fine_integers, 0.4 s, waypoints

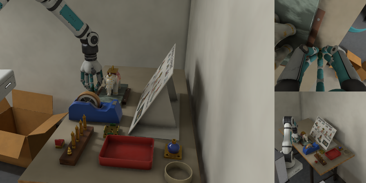R 469 378 32, 1 0 -100, -75 66 -1, 24, tips 0 -21 146, 19 -6 147, 12 16 147, -12 16 147, -19 -6 147. Camera 623 -812 547, 6 91 -41, 100 -6 1
46895,37796,3151,-12898,28606,-81,2419,0,-2079,14633,1892,-602,14680,1162,1595,14711,-1167,1594,14712,-1895,-604,14682

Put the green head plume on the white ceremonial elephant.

46895,37788,2930,-12898,28597,-78,0,0,-1306,14640,1079,-402,14638,591,834,14670,-568,830,14673,-1080,-305,14640
